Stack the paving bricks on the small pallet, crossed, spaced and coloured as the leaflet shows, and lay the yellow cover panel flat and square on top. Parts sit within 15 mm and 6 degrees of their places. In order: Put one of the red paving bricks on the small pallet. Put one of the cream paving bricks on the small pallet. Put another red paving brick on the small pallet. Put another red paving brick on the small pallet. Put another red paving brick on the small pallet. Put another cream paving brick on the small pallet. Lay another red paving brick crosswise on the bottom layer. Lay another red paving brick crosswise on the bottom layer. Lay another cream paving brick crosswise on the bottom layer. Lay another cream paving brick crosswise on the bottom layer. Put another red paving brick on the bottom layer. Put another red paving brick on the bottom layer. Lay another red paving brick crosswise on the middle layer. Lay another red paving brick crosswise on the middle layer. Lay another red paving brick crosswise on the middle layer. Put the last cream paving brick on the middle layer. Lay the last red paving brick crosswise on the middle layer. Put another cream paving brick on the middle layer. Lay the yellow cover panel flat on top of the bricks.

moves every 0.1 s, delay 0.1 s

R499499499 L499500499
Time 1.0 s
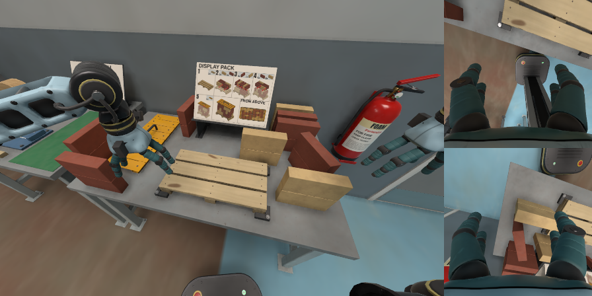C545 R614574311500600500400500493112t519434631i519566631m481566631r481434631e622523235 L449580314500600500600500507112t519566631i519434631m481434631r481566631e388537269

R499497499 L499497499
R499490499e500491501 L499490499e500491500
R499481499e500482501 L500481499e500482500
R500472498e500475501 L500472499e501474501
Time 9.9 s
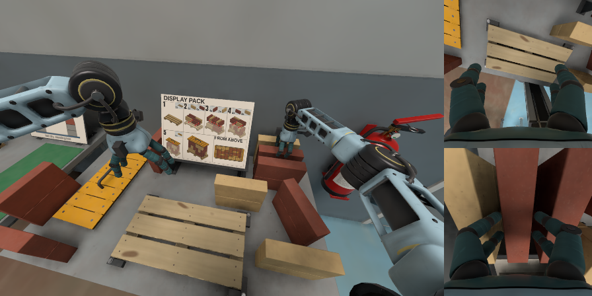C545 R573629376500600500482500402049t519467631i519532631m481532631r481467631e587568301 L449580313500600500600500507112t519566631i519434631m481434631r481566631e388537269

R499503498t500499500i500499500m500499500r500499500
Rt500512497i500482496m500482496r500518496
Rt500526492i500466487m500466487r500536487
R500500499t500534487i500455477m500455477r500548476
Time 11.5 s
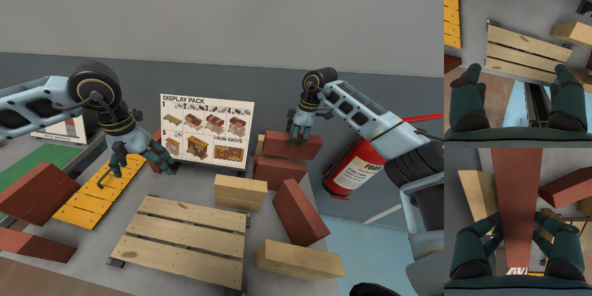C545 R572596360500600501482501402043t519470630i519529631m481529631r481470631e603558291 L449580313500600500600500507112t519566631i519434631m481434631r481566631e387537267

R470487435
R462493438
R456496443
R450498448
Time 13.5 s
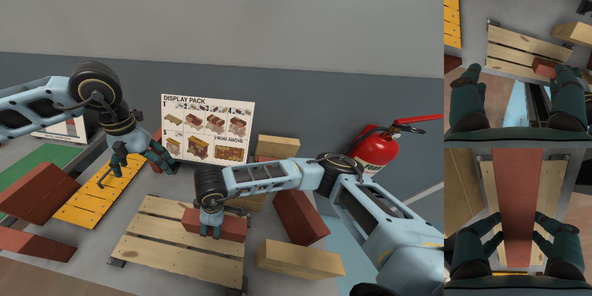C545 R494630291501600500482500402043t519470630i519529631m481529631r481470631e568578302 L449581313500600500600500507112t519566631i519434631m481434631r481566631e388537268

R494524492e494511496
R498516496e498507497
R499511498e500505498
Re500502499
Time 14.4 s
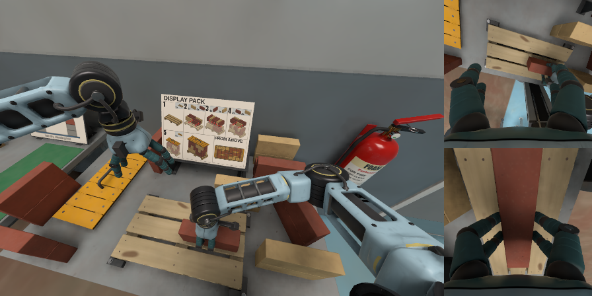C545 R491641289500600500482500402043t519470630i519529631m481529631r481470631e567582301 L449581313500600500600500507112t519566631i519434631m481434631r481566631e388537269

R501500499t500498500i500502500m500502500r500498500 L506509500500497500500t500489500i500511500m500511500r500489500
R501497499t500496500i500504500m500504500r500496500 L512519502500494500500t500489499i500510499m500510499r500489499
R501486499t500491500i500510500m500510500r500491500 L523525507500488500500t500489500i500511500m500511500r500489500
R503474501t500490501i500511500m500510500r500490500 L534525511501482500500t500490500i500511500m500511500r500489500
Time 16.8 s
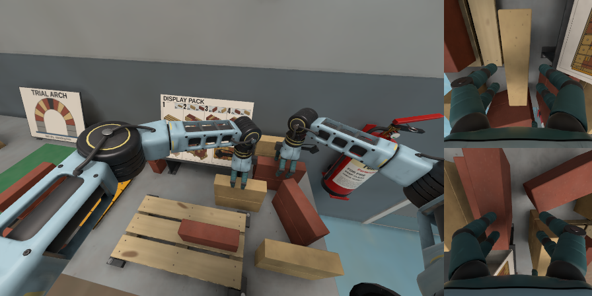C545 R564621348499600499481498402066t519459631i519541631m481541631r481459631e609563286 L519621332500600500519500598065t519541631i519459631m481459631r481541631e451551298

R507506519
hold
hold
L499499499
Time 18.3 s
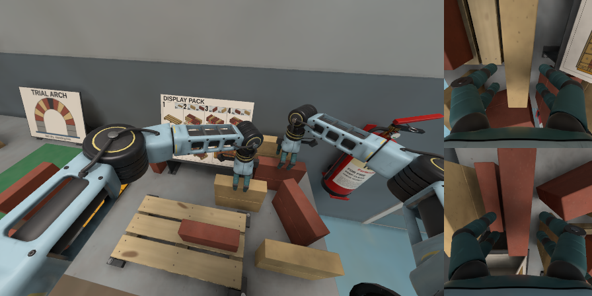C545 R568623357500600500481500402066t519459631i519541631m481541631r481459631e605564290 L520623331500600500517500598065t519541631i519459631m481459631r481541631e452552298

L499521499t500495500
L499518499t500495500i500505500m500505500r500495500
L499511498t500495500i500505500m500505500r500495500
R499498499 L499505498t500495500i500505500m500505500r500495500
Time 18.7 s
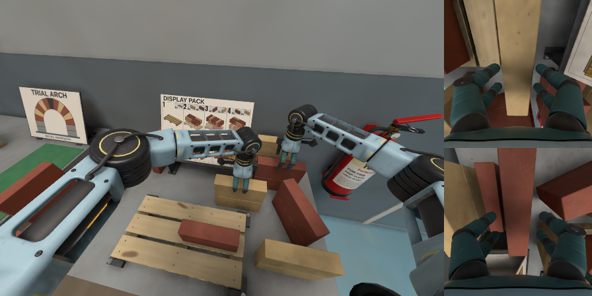C545 R568623357500600500481500402066t519459631i519541631m481541631r481459631e605564290 L520629331500600500517500598055t519535631i519464631m481464631r481536631e453555298

Lt500495500i500505500m500505500r500495500
Lt500501500i500505500m500505500r500495500
R499499499 Lt500494499i500509498m500509498r500491498
Lt500481495i500527492m500527492r500473492
Lt500470489i500542481m500542481r500457481
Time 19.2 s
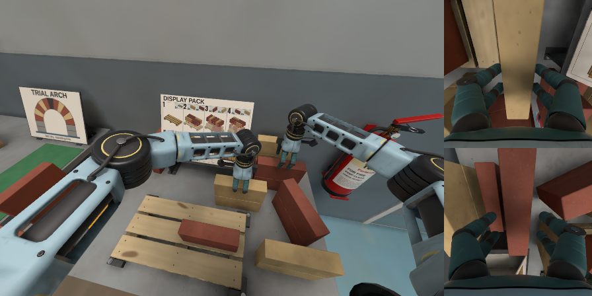C545 R568623357500600500481500402066t519459631i519541631m481541631r481459631e605564290 L520631331500600500517500598044t519530631i519470631m481470631r481530631e453556298

L498498498t500467487i500546477m500546477r500453476
L496491496i500546476m500546476
L492484493r500455476
L482480484
L471478475
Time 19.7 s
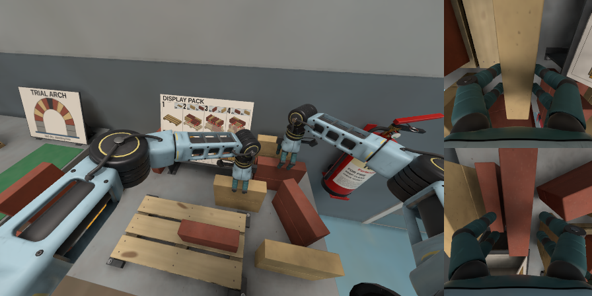C545 R568623356500600500481500402066t519459631i519541631m481541631r481459631e605564289 L519630330500600500517500598043t519529630i519470631m481470631r481530631e451555297

L461477465
L455485461
L455498462
L459512465499501501500
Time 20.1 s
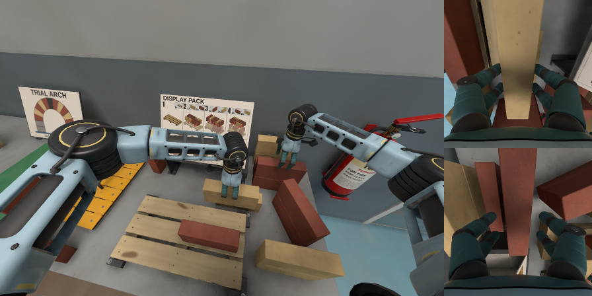C545 R568623356500600500481500402066t519459631i519541631m481541631r481459631e605564289 L508625321501600501517499598043t519529630i519470631m481470631r481529631e437550298

L467521471
L475524477
L485522485
L492519492
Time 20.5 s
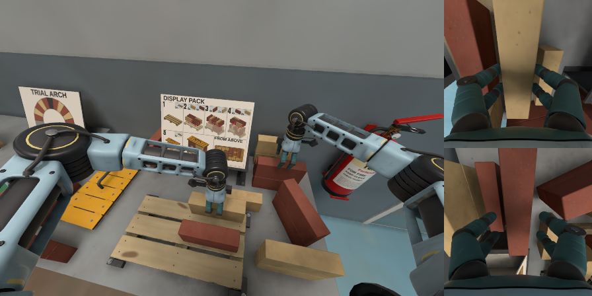C545 R568623356500600500481500402066t519459631i519541631m481541631r481459631e605564289 L496634310500600500518500598043t519529630i519470631m481470631r481529631e425552296

L497514496
L498509498
L499503498
hold
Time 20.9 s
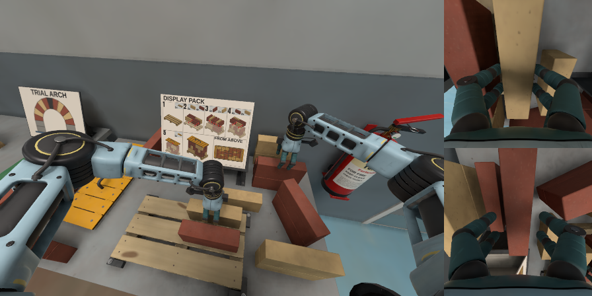C545 R568623356500600500481500402066t519459631i519541631m481541631r481459631e605564289 L494641309500600500518500598043t519529630i519470631m481470631r481529631e425555296

hold
hold
R499509499t500505500i500495500m500495500r500505500 L499502498t500476492i500536485m500536485r500464485
R499517499 L499501498t500492498i500513497m500513497r500487497
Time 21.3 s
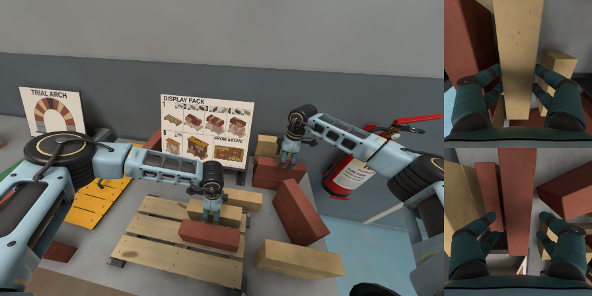C545 R568623357500600500481500402066t519459631i519541631m481541631r481459631e605564289 L494641309500600500518500598043t519529630i519470631m481470631r481529631e425555296

R499521498t500505500i500495500m500495500r500505500 L499500498t500501500i500499500m500499500r500501500
R499518499t500505500i500495500m500495500r500505500 L499498499t500503500i500497500m500497500r500503500
R499511499t500505500i500495500m500495500r500505500 L499488499t500504500i500495500m500495500r500504500
Rt500505500i500495500m500495500r500505500e498503501 L498477499t500508500i500491500m500491500r500508500e496485499
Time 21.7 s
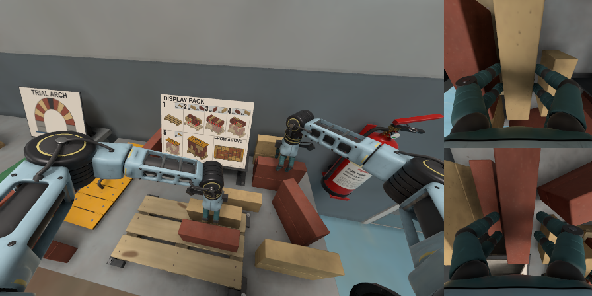C545 R568629357500600500481500402055t519464631i519536631m481536631r481464631e604566290 L494641309500600500518500598048t519532630i519468631m481468631r481532631e425555297

Rt500505500i500495500m500495500r500505500 L491469501i500493500m500493500r500507500
Rt500505500i500495500m500495500r500505500 L482469503t500504501i500496500m500496500r500504500
Rt500505499i500492499m500492499r500508499 L467474508500501500500
Rt500518495i500474492m500474492r500527492 L454481511500503500500
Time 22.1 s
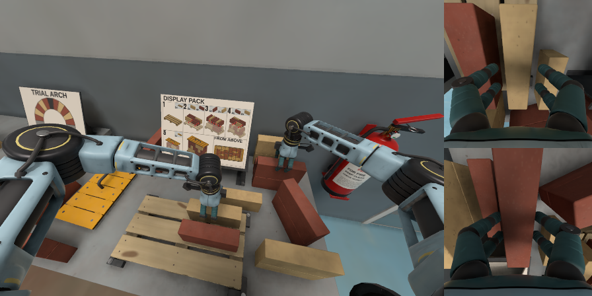C545 R568630357500600500481500402047t519469631i519532631m481532631r481468631e604567290 L492632310500600500518500598062t519539631i519461631m481461631r481539631e421550296

Rt500529489i500458481m500458481r500542481 L443487514500505500500
R499497499t500532487i500454477m500454477r500546477 L438491515500507501500
R499486498 L435494515499507501500
R499472498i500454477m500454477 L435495515499508501500
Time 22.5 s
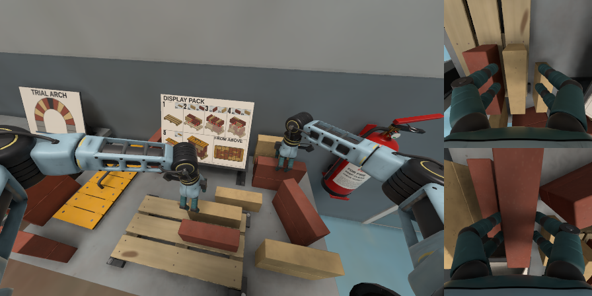C545 R568630357500600500481500402043t519471630i519530631m481530631r481471631e604567290 L475627314501600501523499597062t519539631i519461631m481461631r481539631e407546289

R498452495 L434495515500507500500
R495435490 L434495514501508500500e469498470
R491421480 L433495513501507501500
R488423471 L434495514500508501500
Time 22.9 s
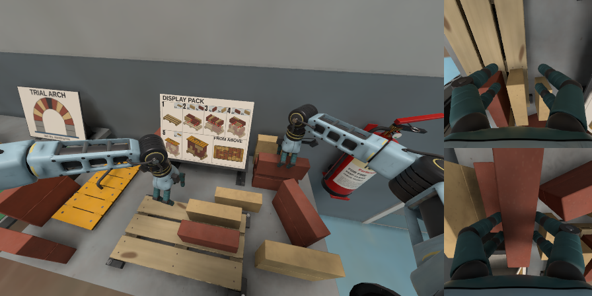C545 R567617354500600500481500402043t519471630i519530631m481530631r481471631e607561287 L450625320501600500533500594062t519539631i519461631m481461631r481539631e390546273

R483432461e512480490 L434496515500507501500
R478447453e512483489 L434496515500508501500
R471461447e510489490 L434496515501507501500
R466472443e506491494 L434496515501508501500
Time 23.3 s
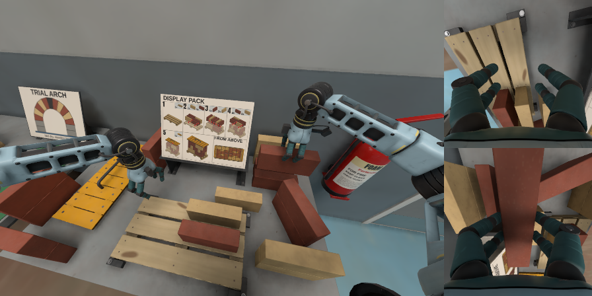C545 R563600344500600501481501402043t519471630i519530631m481530631r481471631e611557285 L431624325500600500540500592062t519539631i519461631m481461631r481539631e385546267

R460482443 L434496515501508501500
R456488444 L434497515500508501500
R453492446 L434497515500507500500
R451493448 L436497516500507500500
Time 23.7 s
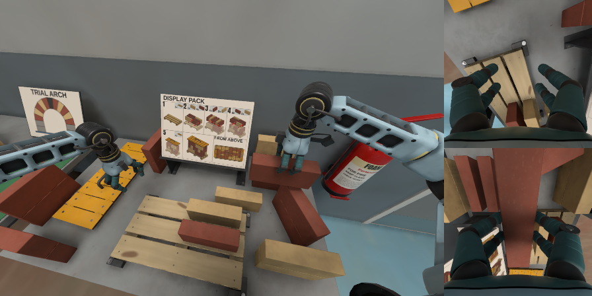C545 R549594324501600501481501402043t519471630i519530631m481530631r481471631e612555284 L406623332500600500550500587062t519539631i519461631m481461631r481539631e381548261

R449495450 L439496515501505501500
R447496452 L444495513
R446497454 L454495510
R445498455 L466494508501501501500
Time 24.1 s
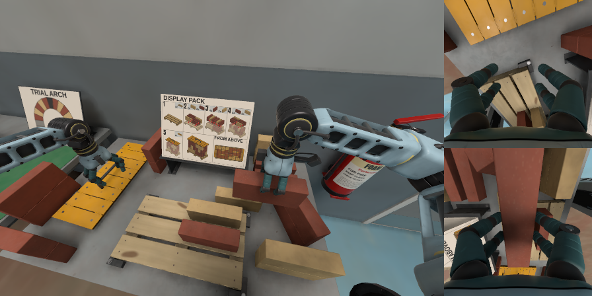C545 R534595309501600500481500402043t519471630i519530631m481530631r481471631e606555290 L388622336501600499554500584062t519539631i519461631m481461631r481539631e382549261

R445500455 L480495505
R445502455500499501500
R446505456
R447509456
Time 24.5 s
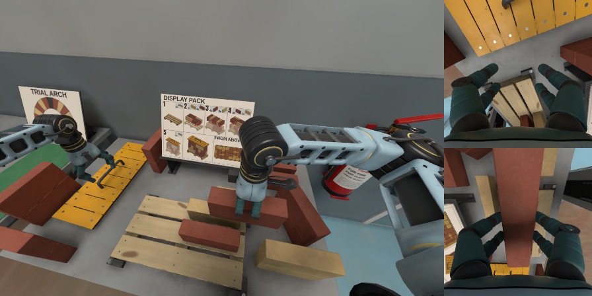C545 R514597293501600500482501402043t519471630i519530631m481530631r481471631e585557303 L379620339500600500555500583062t519539631i519461631m481461631r481539631e383549263

R449516456
R452522457
R458532461
R466541466
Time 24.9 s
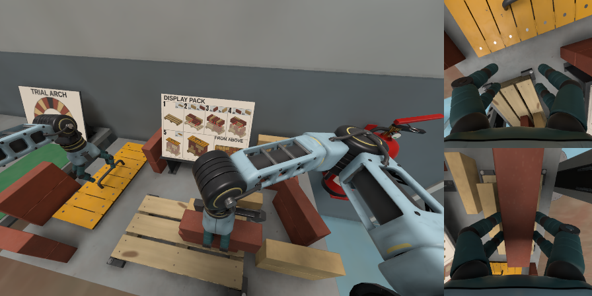C545 R497605279501600500482501402043t519471630i519530631m481530631r481471631e565560307 L380620339500600500555500583062t519539631i519461631m481461631r481539631e383549263

R475550474
R483553480
R491550487
R496544492
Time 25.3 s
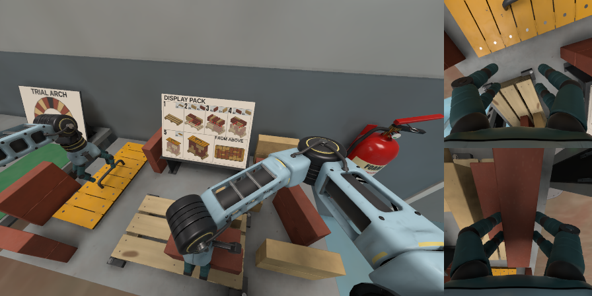C545 R489624271501600500482500402043t519471630i519530631m481530631r481471631e556569305 L380620339500600500555500584062t519539631i519461631m481461631r481539631e384549263

R499534496
R500525497
R500516498
R500510498
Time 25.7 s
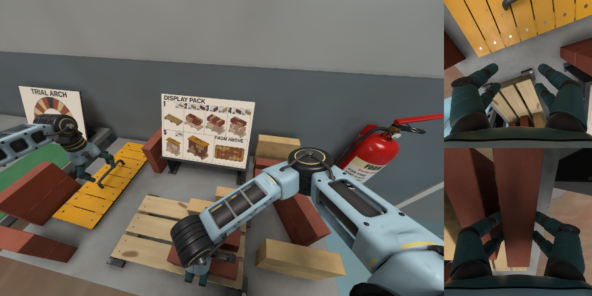C545 R488637270500600500482500402043t519471630i519530631m481530631r481471631e555573304 L380620339500600500555500583062t519539631i519461631m481461631r481539631e383549263

R500503499
hold
hold
hold
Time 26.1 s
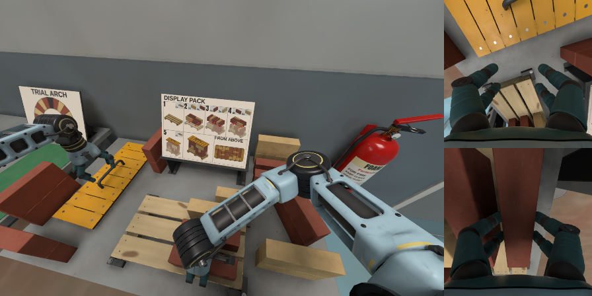C545 R487641270500600500482500402043t519471630i519530631m481530631r481471631e555575304 L380620339500600500555500584062t519539631i519461631m481461631r481539631e383549264

hold
hold
L503498498e502495503
Le502495504
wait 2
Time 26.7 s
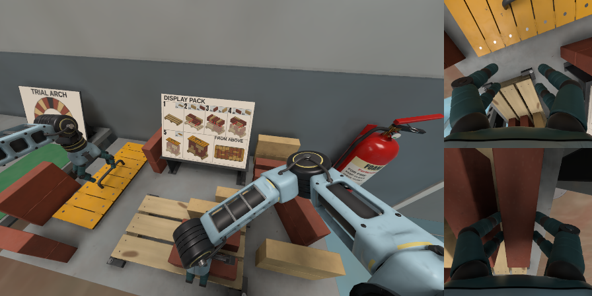C545 R487641270500600500482500402043t519471630i519530631m481530631r481471631e555575304 L380620339500600500555500584062t519539631i519461631m481461631r481539631e383548264

hold
R501496498t500525491i500462484m500462484r500538484
R501500498t500510497i500484496m500484496r500515496
R501499499t500499500i500501500m500501500r500499500
R501496499t500497500i500503500m500503500r500497500
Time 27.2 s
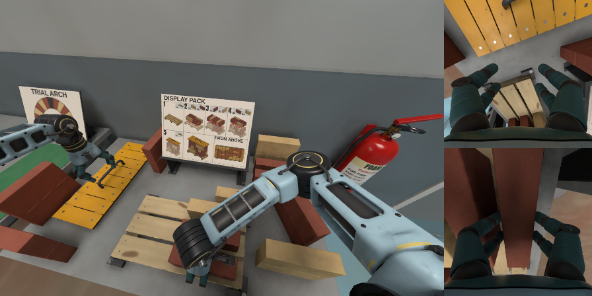C545 R487641270500600500482500402046t519469630i519531631m481531631r481469631e555575304 L380620339500600500555500584062t519539631i519461631m481461631r481539631e383548264

R501486499t500496500i500505500m500505500r500496500
R503474501t500495500i500506500m500506500r500495500
R510467507t500495500r500495500
R518466515t500497500i500502500m500503500r500497500
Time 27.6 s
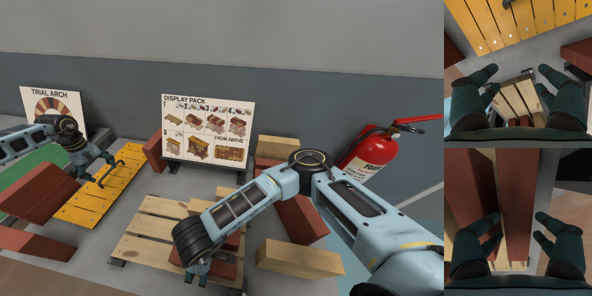C545 R488634271500600500482500402057t519464631i519536631m481536631r481464631e557572305 L380620339500600500555500584062t519539631i519461631m481461631r481539631e384548264

R531471525m500501500r500499500
R542476533
R552481538
R557484539
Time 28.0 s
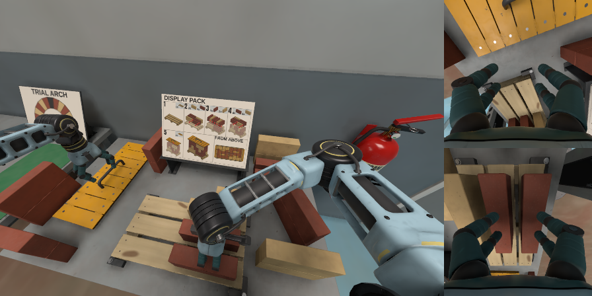C545 R500625281499600500482500402058t519463630i519537631m481537631r481463631e573566306 L380620339500600500555500584062t519539631i519461631m481461631r481539631e384548264

R560487537500502499500
R562489534500503499500
R564490531500506499500
R566492528500508499500e564486458
